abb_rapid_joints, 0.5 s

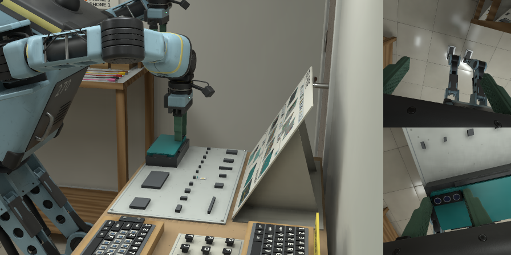R joints 132 20 -111 105 -80 71 81, 458 -58 903, 0 0 -100, -2 -100 0, 49. L joints 140 57 -77 131 122 -105 80, 329 231 1105, 0 0 -100, 0 -100 0, 110. Torso joints 400. Base. Camera 757 -1616 1405, -16 94 -29, 98 17 1
T_ROB_R: MoveAbsJ [132.4,20.3,-111.3,104.8,-79.9,71.5,81.5], vmax, fine, tool0;
T_ROB_R: g_MoveTo 49.0;
T_ROB_L: MoveAbsJ [140.4,56.8,-77.0,131.0,121.8,-104.9,79.9], vmax, fine, tool0;
T_ROB_L: g_MoveTo 110.0;
Set_torso [399.9];
Set_base [0.0,0.0,0.0];

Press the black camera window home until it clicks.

T_ROB_R: MoveAbsJ [132.8,20.4,-111.0,104.8,-79.5,71.9,81.3], vmax, fine, tool0;
Set_base [0.0,0.1,0.0];
